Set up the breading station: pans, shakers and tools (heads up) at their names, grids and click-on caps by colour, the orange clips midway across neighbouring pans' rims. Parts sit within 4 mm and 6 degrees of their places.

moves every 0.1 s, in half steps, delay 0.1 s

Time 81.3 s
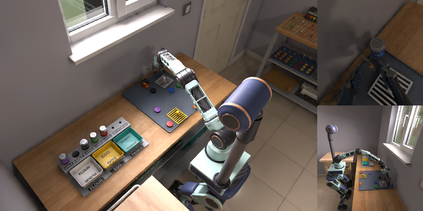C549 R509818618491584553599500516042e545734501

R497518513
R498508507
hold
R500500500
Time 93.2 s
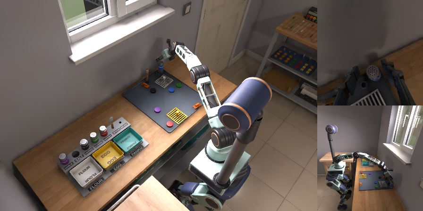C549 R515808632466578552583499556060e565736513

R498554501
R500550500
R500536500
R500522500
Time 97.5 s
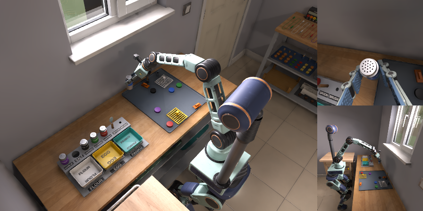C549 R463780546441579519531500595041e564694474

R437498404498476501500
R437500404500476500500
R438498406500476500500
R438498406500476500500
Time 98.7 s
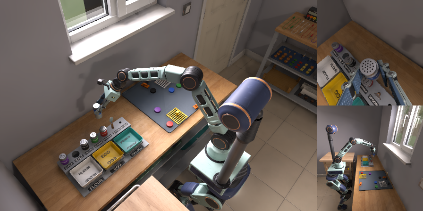C549 R421779482440578485475500597041e545700466

R438502406501476502500
R440506407500478500500
R440512407498476501500
R441524412498478501500
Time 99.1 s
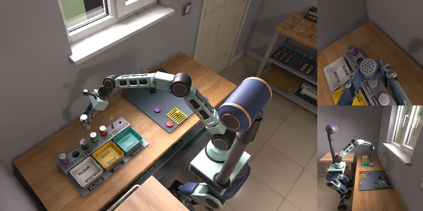C549 R409780464443579476460500592041e534709463

R442536413498482501500
R447554419500486503500
R454570432500490503500
R468578454
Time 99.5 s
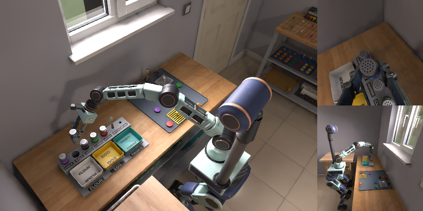C549 R395790443448579467447500585041e520722458

R480576475
R493560488
R499542496
R501518502500500500500
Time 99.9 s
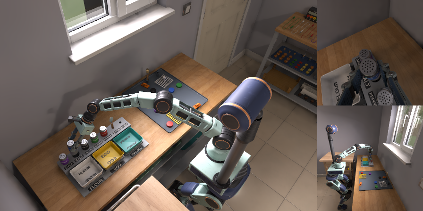C549 R391805437447578466446500584041e515732456

hold
hold
R500500500
R500502500
R501510502
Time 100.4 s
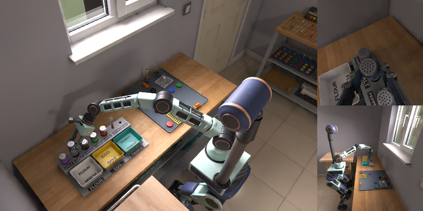C549 R391807438448578466446500584041e514732456

R503516503
R501522502499500498500
R500526500
R500534500
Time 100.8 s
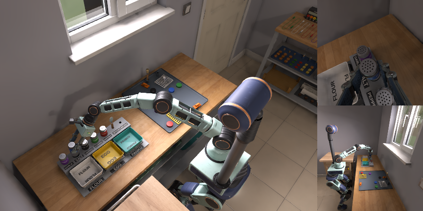C549 R392810438448578466446500584041e514734457

R500540500
R500538500
R500530500
R500518500
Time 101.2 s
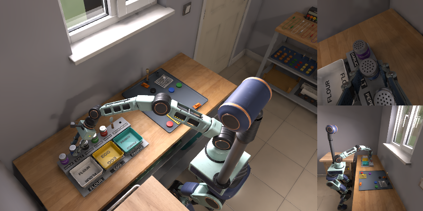C549 R392817438448578466446500584041e512737458

R500504500500500500512
R502500499
hold
hold
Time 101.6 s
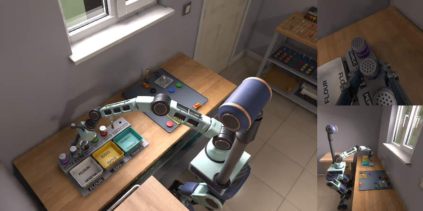C549 R392820438448578466446501584050e512739458

hold
hold
R504486502
R507468505
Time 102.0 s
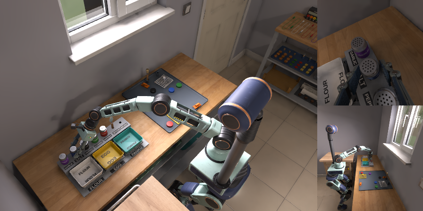C549 R392820438448579466446501584053e512738458

R511448507
R515440511
R522434526
R530436543500502500500
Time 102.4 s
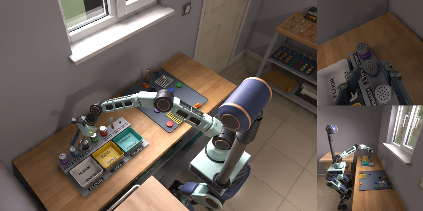C549 R394809440448578466446500584053e515732458

R541452562500506500500
R552466579502512499500
R557480588500520497500
R557486588500526497500
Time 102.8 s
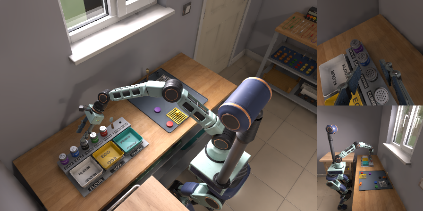C549 R404799455446579470452500588053e525720464

R558492592500528497500
R559494591500528497500
R558498590502528496500e541460500
R558500590502530496500e537464495
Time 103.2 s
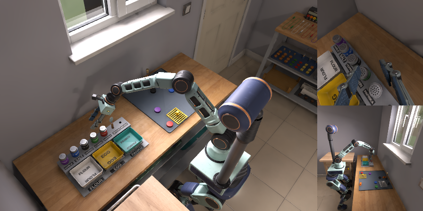C549 R417797475442579482471500596053e536709469

R556500591500530497500e537470498
R559500594500530497489e535474502
R558498590500530497500
R559500591502530496500
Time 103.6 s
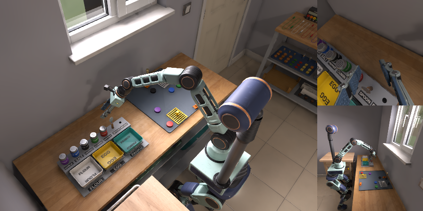C549 R430797495440580496494500600049e544702469

R559500591502530496500
R559500594500530497500
R558498590500530497500
R559500591500530497500
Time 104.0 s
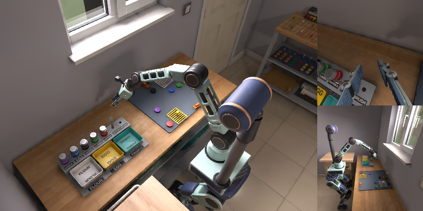C549 R441796512442581508513500599042e550698469

R556498591500530497500
R559498594500530497500
R559500591500530497500
R559500588500530497500
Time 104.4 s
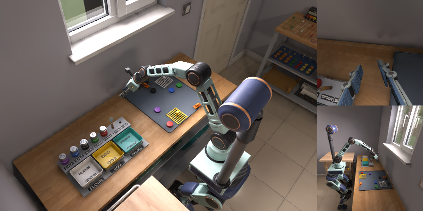C549 R455796535447582522538500593042e553697470

R559500591500530497500
R559498591499530498500
R560498593499530498500
R560498593502530499500
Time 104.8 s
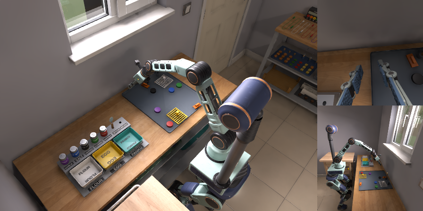C549 R469796554454583532558500582042e554698473

R558498590500530497500
R558498590499530498500
R559498591499530498500
R559500591500528500500e486528527
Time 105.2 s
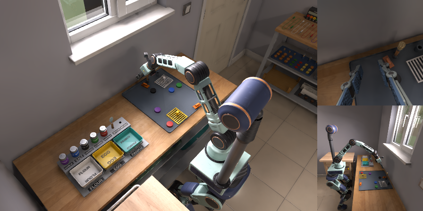C549 R482796574464584540574500567042e552702477

R557508588500520500500
R550522580502514499500
R536544556
R515564524
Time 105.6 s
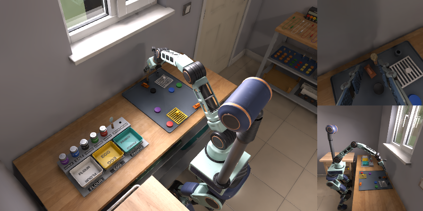C549 R492798591470584544582500557042e551709485

R502558509
R498540501
R499520498
hold
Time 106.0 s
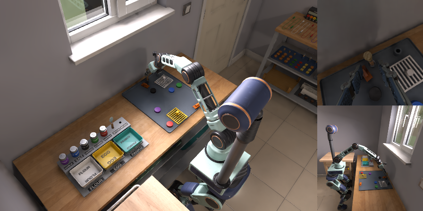C549 R494810594470584545583499556042e550714490

hold
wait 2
R498508504
R495518509
R491532518
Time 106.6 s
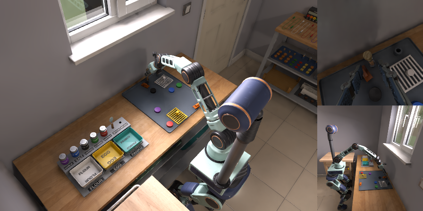C549 R494810595470584545583499556042e550714491

R487540521
R485542523
R487536519
R491526515
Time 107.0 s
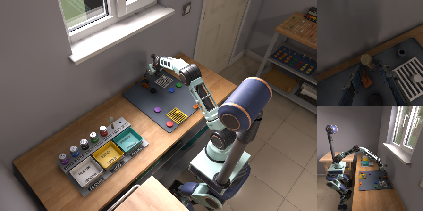C549 R492818599470584545583499556042e547722495

R493516511
R497508505
hold
hold
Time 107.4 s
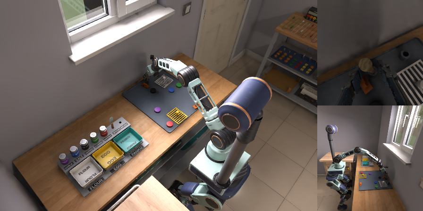C549 R490822601470584545583499556042e546726498

R500500500500500500460
R500500500500500500460
R500500500500500500460
hold
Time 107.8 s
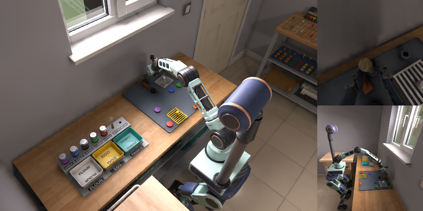C549 R490822601470584545583499556024e546726498

hold
hold
hold
hold
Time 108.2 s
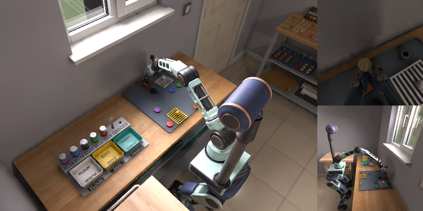C549 R490822601470584545583499556013e546726498

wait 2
R500486500
R502468499
R500448497
R498438491
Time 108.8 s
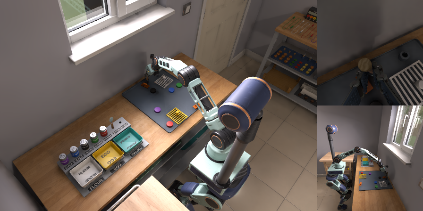C549 R490819601470584545583499556012e547724497

R486440465499498498500
R475446435499492498500
R466460414500480500500
R464472405498470501500
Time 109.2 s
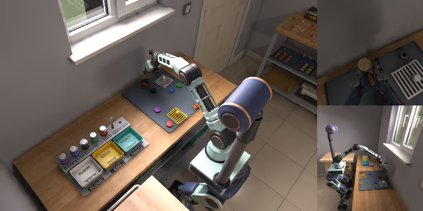C549 R488808596469584544582500557012e548715490

R463482401497466500500
R462488400497464500500
R460492401499464498500
R460494401499464498500
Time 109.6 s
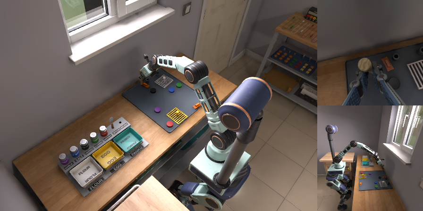C549 R479802573460584535565500576012e553705482

R460496398497462500500
R462496400498462501500
R462496400498464501500
R462496400497464500500
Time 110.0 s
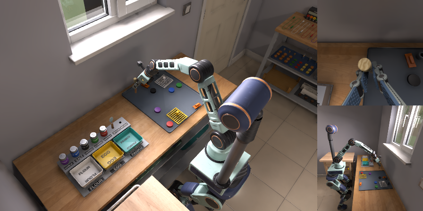C549 R471801551452585523543500590012e558699478

R462498400499464498500e503492487
R460498401500464500500e500492487
R460502398498462501500e498496491
R463504401497464500500
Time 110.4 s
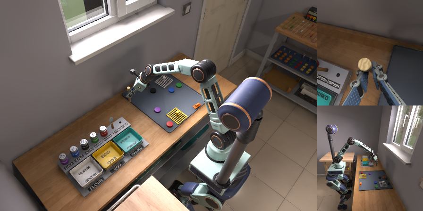C549 R462800529448585510517500599012e559697475

R463508401497464500500
R463512401498466501500
R467520413500476500500
R474526431500486500500
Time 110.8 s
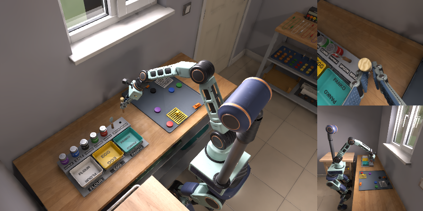C549 R454802508447585495491501600012e557697474

R483528457
R492526481
R498516494
hold
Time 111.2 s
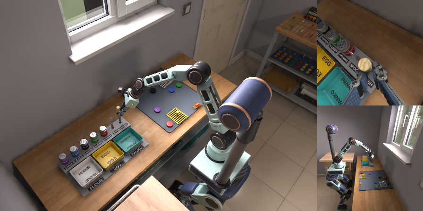C549 R450807497448585492485500599012e554699474

hold
R500508503
R498518504
R500524503
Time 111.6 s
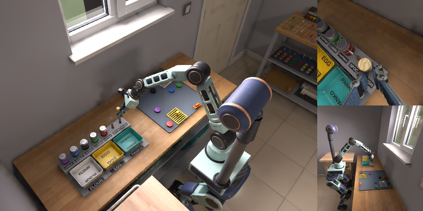C549 R450808497448585491485501599012e553699474

R500524500
R500532500
R500538500
R500536500
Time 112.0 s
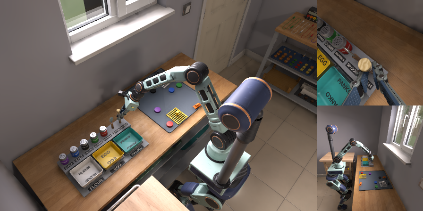C549 R450815497448585492485501599012e552702477

R500528500
hold
R502504499500500500527
hold
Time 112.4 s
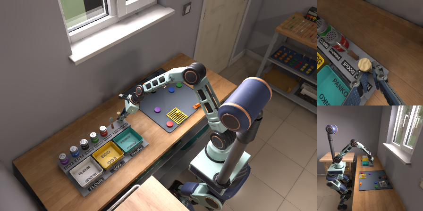C549 R450821497448585492485501599012e550705480

hold
hold
hold
hold
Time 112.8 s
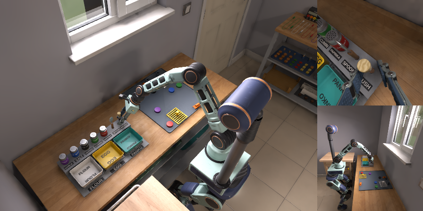C549 R450821497448585492485501599040e550705480

hold
hold
hold
hold
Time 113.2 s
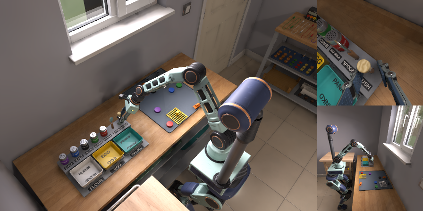C549 R450821497448585492485501599040e550705480

hold
hold
hold
hold
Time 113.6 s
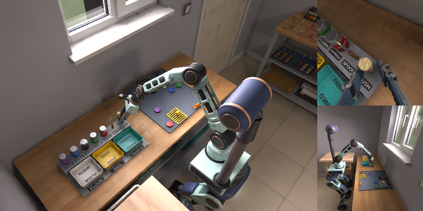C549 R450821497448585492485501599040e550705480

hold
hold
R507488502
R515474503
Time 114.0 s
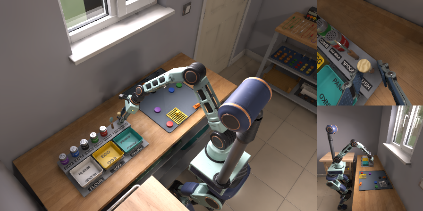C549 R450821497448585492485501599040e550705480

R527458504
R532448505
R536442506
R543438511
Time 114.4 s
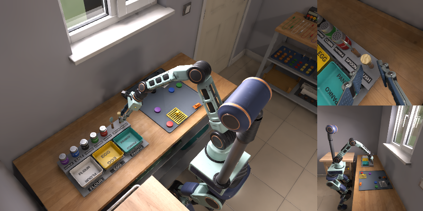C549 R455813498447585492485500599040e556699477

R562452516501508494500
R580468522501518489500
R586484523502526483500
R586494526500528482500
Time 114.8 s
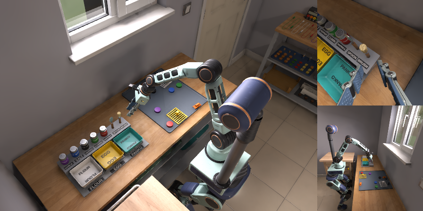C549 R468802501450587496492500600040e566691469

R584500524499530480500
R584502524498530478500
R586504523498530478500
R586508523498530481500
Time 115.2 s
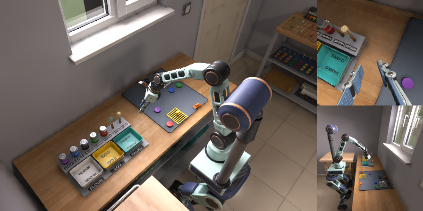C549 R486801507462593505513500599040e571686459

R584508524496532483500
R586510523495532481500
R582510521495530481500
R582512521492530481500
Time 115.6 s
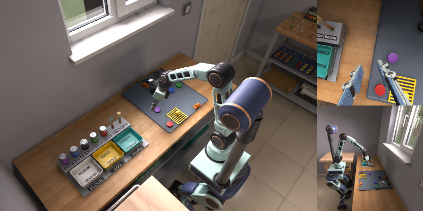C549 R503802511474596509533500594040e574684455

R583512522490530482500
R583514522492530484500
R583518522490530485500
R580522522490528485500
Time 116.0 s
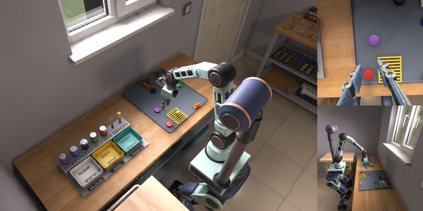C549 R523805516490599506556500583040e575684456

R575528522493522488500
R564530515494516492500
R543530511
R524530507
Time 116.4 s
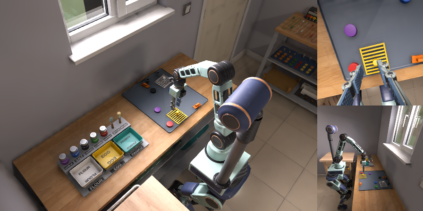C549 R539811520499600501569500572040e575685460

R507516502
R501504502502500499500
R500500500
hold
